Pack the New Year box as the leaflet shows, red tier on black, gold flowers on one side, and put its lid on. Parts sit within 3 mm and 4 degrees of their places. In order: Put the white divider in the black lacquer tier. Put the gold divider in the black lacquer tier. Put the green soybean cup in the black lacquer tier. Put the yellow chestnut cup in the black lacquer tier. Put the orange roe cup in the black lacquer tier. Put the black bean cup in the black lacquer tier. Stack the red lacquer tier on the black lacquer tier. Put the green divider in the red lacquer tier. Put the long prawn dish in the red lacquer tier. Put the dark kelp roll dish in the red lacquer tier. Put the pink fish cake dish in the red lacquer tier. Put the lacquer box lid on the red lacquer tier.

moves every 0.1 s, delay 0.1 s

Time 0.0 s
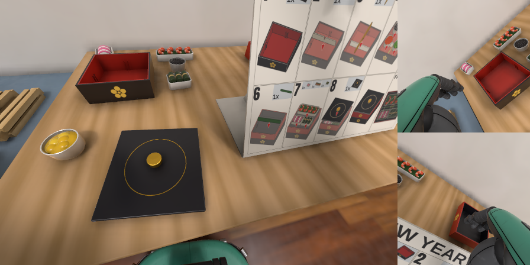C552 R555500329500600499490501600096t515488623i521606624m504606625r487607622l472604602e613500262 L431495300501600499510499400096t515512623i521394624m504394625r487393622l472396602e384500232 E493529

hold
R500496499 L500496499
R500488497501500500500e498500506 L501489497501500500500e501498507
R500479496e496495508 L501480496e502493510
R501472496e494489508 L501473496e503487510
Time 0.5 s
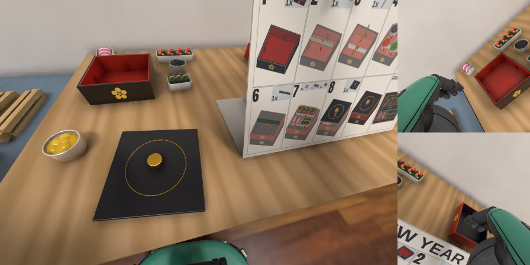C551 R555499330500600500490500600096t515488623i521606624m504606625r487607622l472604602e612503265 L431495301501600500510500400096t515512623i521394624m504394625r487393622l472396602e384502236 E493529

R501471497e492485507 L500471497e505483509
R500473499500500500500e493484505 L500473499e505482507
R500476501e494482502 L500475501e504480503
R500476501e495480500 L500476501e504479501
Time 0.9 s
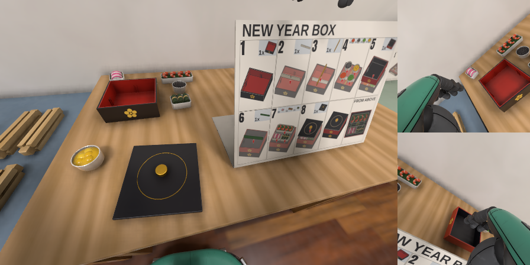C547 R555501335500600500490500599096t515488623i521606624m504606625r487607622l472604602e609510273 L430497306501600501510500401096t515512623i521394624m504394625r487393622l472396602e385509244 E493529

R500476500e495480499 L500476500e504479500
R500477500e495481499 L500478500e504481500
R500482501e495484499 L500482501e503484500
R500483502e494485501 L500482502e504485502
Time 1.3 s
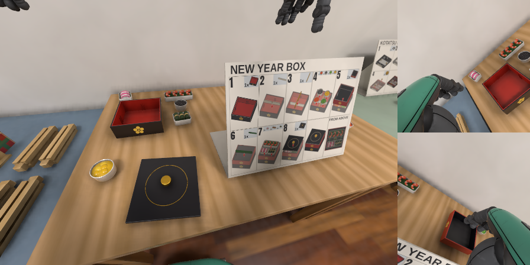C543 R554506343500600500490500599096t515488623i521606624m504606625r487607622l472604602e605515280 L429501313501600500510500401096t515512623i521394624m504394625r487393622l472396602e386514251 E493529

R500483503e493487501 L500482502e505486503
R499485502e492489502 L500485502e505489504
R499491502499500500500e493494502 L500491502499500500500e504493503
R500498502e494500503 L500498502e503499504
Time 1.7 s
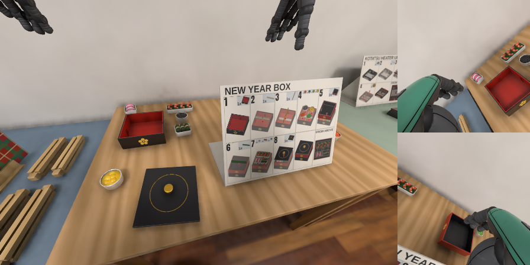C541 R553510348500600500489500599096t515488623i521606624m504606625r487607622l472604602e602522285 L429506319501600500510500401096t515512623i521394624m504394625r487393622l472396602e387520257 E493529

Le502504504
hold
hold
hold
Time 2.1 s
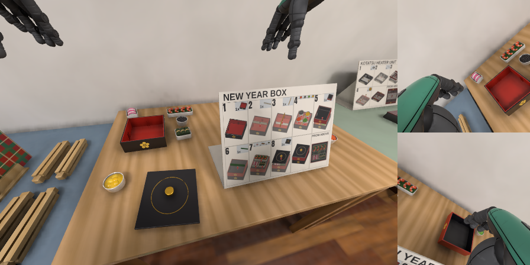C540 R553513350500600499489501599096t515488623i521606624m504606625r487607622l472604602e601524287 L429508320501600499510499401096t515512623i521394624m504394625r487393622l472396602e388522258 E493529

hold
B500496505
B499488516
B499477532
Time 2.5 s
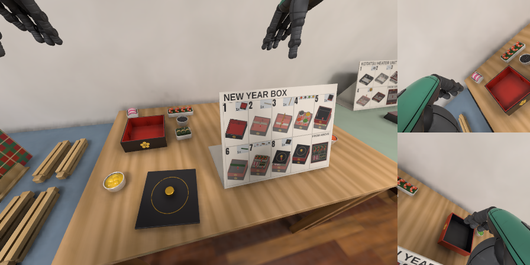C540 R553512349500600499489501599096t515488623i521606624m504606625r487607622l472604602e602524287 L429508320501600499510499401096t515512623i521394624m504394625r487393622l472396602e389522259 E493529

B499466547
B500457560
B500450569
R501500500 B501445575
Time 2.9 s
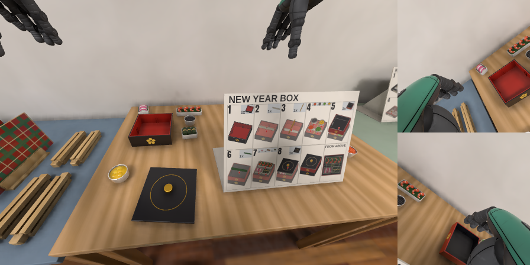C540 R553512349500600499489501599096t515488623i521606624m504606625r487607622l472604602e600524285 L429508320501600499510499401096t515512623i521394624m504394625r487393622l472396602e387522262 E493529

B501443579
B501444579
B500447574
B500452566
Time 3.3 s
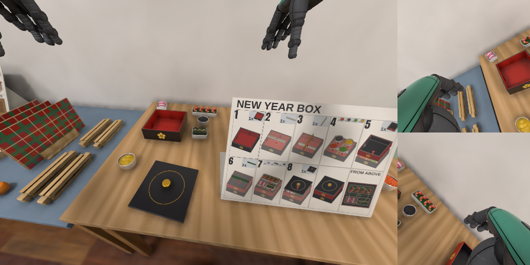C540 R553512349500600499489501599096t515488623i521606624m504606625r487607622l472604602e600524285 L429508320501600499510499401096t515512623i521394624m504394625r487393622l472396602e386522262 E494529

B500460555
B500470542
B499481526
L497500500
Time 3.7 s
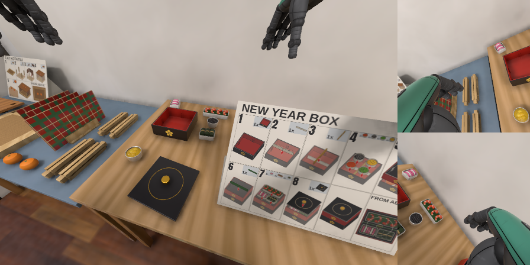C540 R553513349500600499489501599096t515488623i521606624m504606625r487607622l472604602e600524287 L429508320500600499510499401096t515512623i521394624m504394625r487393622l472396602e387522259 E494529

hold
hold
hold
hold
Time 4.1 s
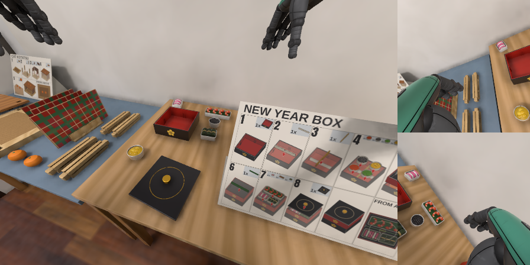C540 R553512349500600499489501599096t515488623i521606624m504606625r487607622l472604602e601524287 L429508320501600499510499401096t515512623i521394624m504394625r487393622l472396602e388522259 E493529

hold
hold
hold
hold
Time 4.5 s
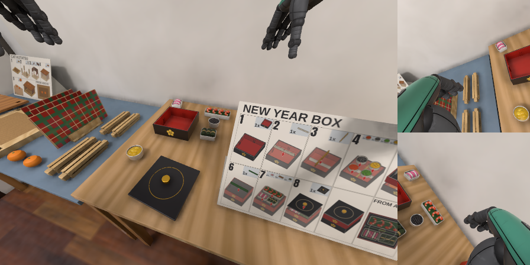C540 R553512349500600499489501599096t515488623i521606624m504606625r487607622l472604602e601524287 L429508320501600499510499401096t515512623i521394624m504394625r487393622l472396602e388522259 E493529

hold
hold
E488496
E463487
E434477
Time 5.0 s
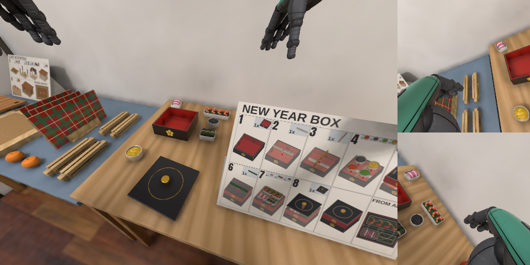C540 R551512350500600499488501599096t515488623i521606624m504606625r487607622l472604602e600524289 L427508319501600499512499401096t515512623i521394624m504394625r487393622l472396602e388522257 E493529

E417472
E423474
E448483
hold
